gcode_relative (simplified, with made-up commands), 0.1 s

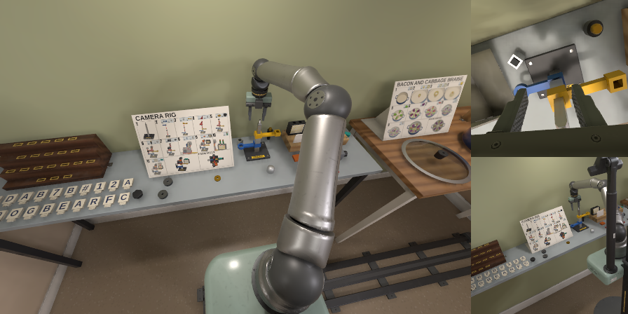R 671 -81 199, -2 1 -100, -22 -98 0, 53. Base. Camera 8 137 720, 64 -11 -76, -17 -99 0

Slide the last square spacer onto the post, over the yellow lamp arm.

G91 G1 X4.5 Y6.9 Z-19.0 A0.2 B-0.4 C0.6 S53.0
